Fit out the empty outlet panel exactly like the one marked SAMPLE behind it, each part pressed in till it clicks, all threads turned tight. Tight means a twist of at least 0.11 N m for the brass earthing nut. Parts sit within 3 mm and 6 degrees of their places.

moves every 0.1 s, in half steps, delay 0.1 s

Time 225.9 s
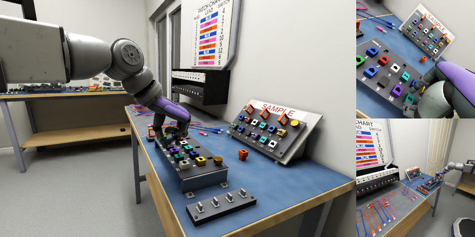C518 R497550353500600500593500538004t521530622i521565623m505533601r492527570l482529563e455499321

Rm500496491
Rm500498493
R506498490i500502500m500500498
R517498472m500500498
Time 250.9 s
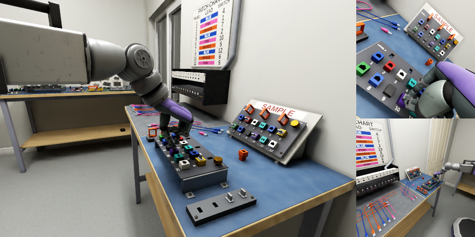C518 R499553359496600499592505539000t521540622i521556621m505529574r492527570l482529563e459501327

R499502497
hold
hold
R499496497
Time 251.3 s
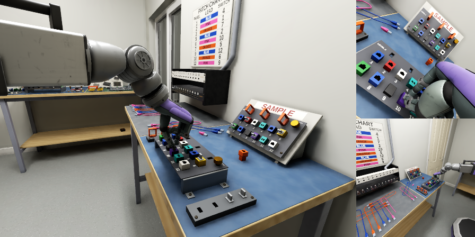C518 R499553359496600499592505539000t521540622i521555621m505529574r492527570l482529563e459501327

R499494497
R499492497
R499492497
hold
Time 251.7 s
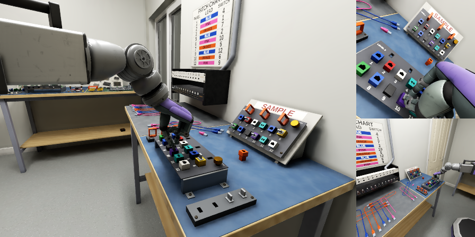C518 R499552359496600499592505539000t522539622i521555621m505529574r492527570l482529563e459500327

hold
hold
R503500499497498503500
R502500501496496505500
R502502501496498505500
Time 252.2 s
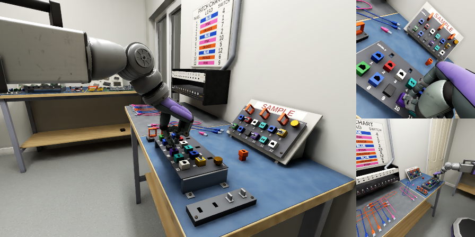C518 R499552359494600497592507540000t522539622i521555621m505529574r492527570l482529563e460500328

R501502498
R500504496
R499504497
hold
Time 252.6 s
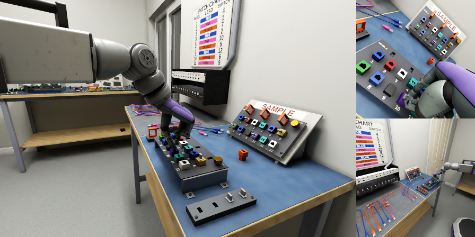C518 R499553359493600496591508540000t522539622i521555621m505529574r492527570l482529563e461500328

hold
hold
R499504497
R499508497
